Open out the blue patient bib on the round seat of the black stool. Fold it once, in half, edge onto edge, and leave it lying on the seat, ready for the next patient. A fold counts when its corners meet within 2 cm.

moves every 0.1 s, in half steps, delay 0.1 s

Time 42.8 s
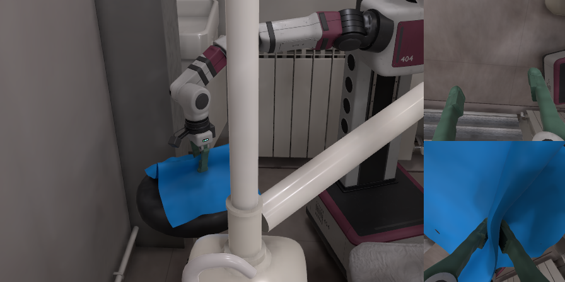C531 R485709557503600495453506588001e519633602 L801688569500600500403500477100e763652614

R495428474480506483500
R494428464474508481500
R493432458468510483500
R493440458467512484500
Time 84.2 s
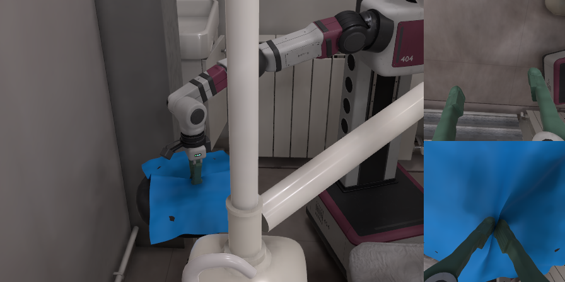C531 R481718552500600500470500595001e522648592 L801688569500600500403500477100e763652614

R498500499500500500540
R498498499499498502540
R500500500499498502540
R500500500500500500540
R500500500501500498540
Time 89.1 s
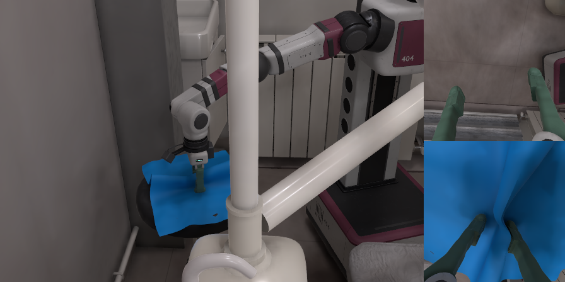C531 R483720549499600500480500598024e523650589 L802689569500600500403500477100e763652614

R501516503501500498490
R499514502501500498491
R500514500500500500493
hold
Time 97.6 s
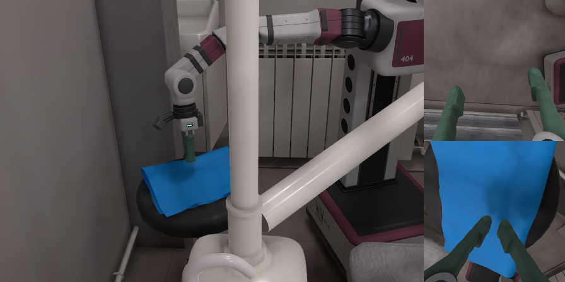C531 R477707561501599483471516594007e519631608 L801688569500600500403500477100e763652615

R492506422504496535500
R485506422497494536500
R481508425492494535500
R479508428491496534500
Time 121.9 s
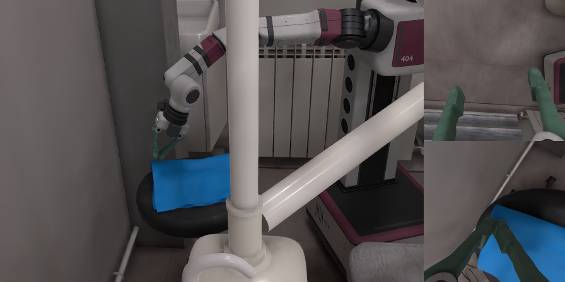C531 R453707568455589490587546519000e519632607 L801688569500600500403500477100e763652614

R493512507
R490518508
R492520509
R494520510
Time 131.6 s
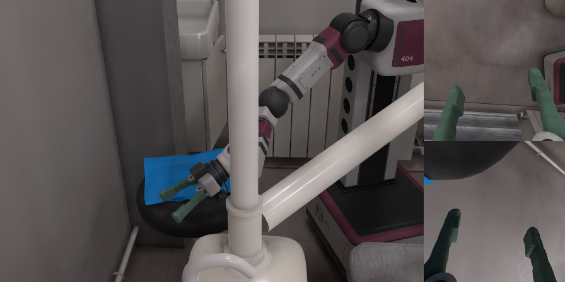C531 R466705506417543464532485407100e537674582 L801688569500600500403500477100e763652614

R504530482502522489500
R506526490504510493500
R504514498504504498500
R500504500
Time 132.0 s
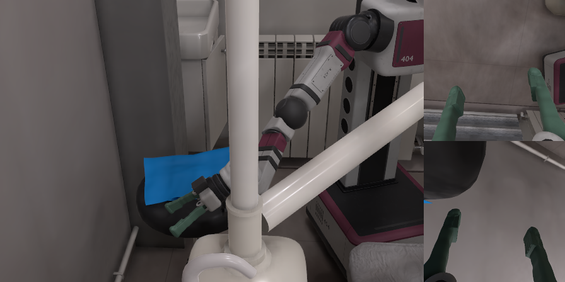C531 R467712502416550476518484403100e547673564 L801689569500600500403500477100e763652615

hold
hold
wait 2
R503486502
R505470503
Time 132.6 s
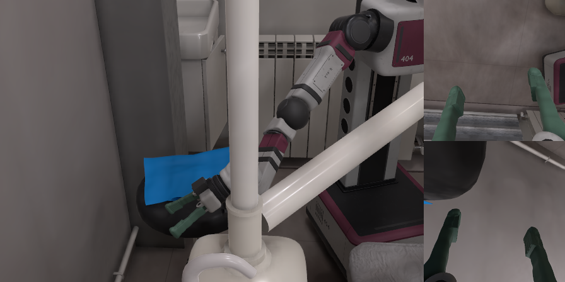C531 R467712502416549477518485403100e548673563 L801688569500600500403500477100e763652614

R509454505
R513442506
R515436507
R513438506
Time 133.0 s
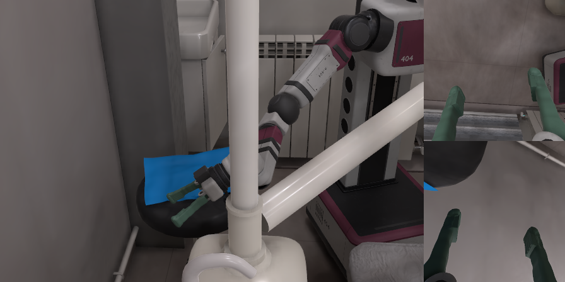C531 R469702503416549477518485403100e542672570 L801688569500600500403500477100e763652614

R510450504
R507464504
R503482502
hold
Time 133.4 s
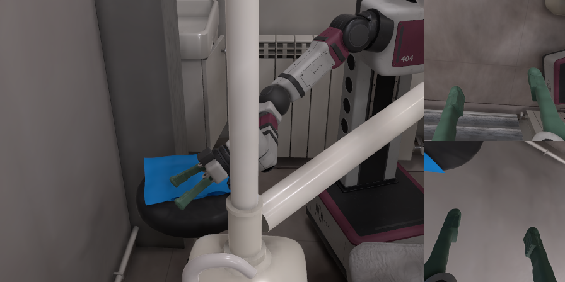C531 R471691504416549477518485403100e536669575 L801688569500600500403500477100e763652614

hold
hold
hold
hold
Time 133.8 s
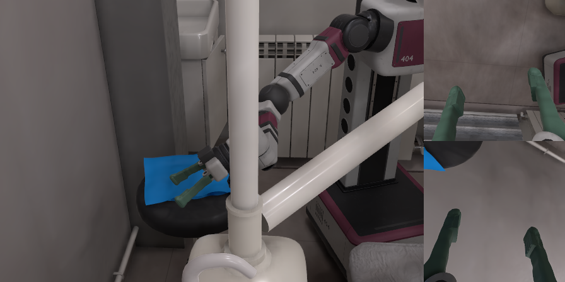C531 R471691504416549477518485403100e536668575 L801688569500600500403500477100e763652615

hold
hold
hold
hold
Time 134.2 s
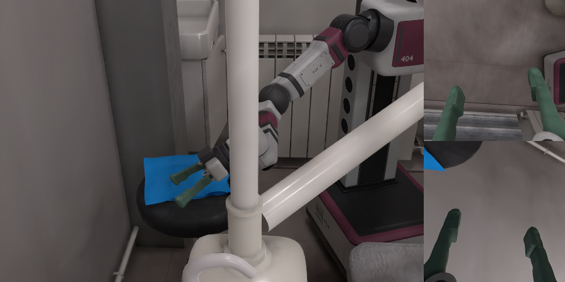C531 R471691504416549477518485403100e536668575 L801688569500600500403500477100e763652615

hold
hold
hold
hold
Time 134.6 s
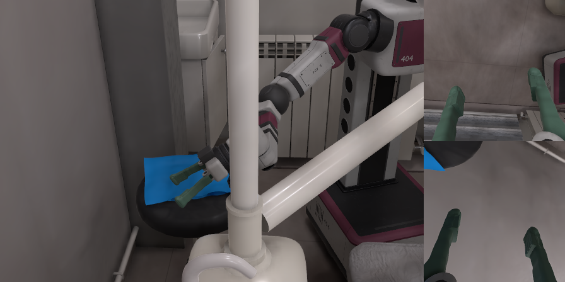C531 R471691504416549477518485403100e536668575 L801688569500600500403500477100e763652615

done
